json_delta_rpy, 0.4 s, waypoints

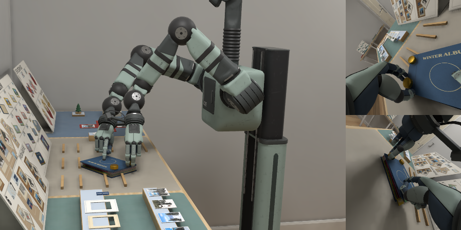R 525 132 13, 7 19 -98, 34 92 20, 0, tips 28 66 79, 25 95 101, 5 34 54, -8 31 49. L 456 247 34, 1 -1 -100, -9 -100 1, 32, tips 12 -17 104, 20 -62 105, 5 -61 105, -8 -34 55. Base. Camera 655 1667 469, -22 -96 -19, -97 22 3

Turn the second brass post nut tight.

{"right": {"position": {"x": -0.8, "y": -0.2, "z": -6.6}, "rotation": {"roll": -1.4, "pitch": 0.4, "yaw": 0.0}, "thumb": {"thumb_x": -0.6, "thumb_y": 0.8, "thumb_z": 0.2}, "index": {"index_x": -0.3, "index_y": -2.9, "index_z": 1.2}, "middle": {"middle_x": 0.0, "middle_y": 0.0, "middle_z": -0.1}, "ring": {"ring_x": 0.0, "ring_y": 0.0, "ring_z": -0.1}}, "left": {"position": {"x": 2.0, "y": 0.8, "z": -0.3}, "rotation": {"roll": -0.1, "pitch": 0.0, "yaw": 0.0}, "grip": 0.18, "thumb": {"thumb_x": 0.0, "thumb_y": -8.1, "thumb_z": 0.8}, "index": {"index_x": 0.0, "index_y": 9.2, "index_z": 0.1}, "middle": {"middle_x": 0.0, "middle_y": 9.2, "middle_z": 0.1}, "ring": {"ring_x": 0.0, "ring_y": 0.0, "ring_z": 0.1}}, "base": {"forward": 0.0, "left": -0.1, "turn_left": 0.0}}
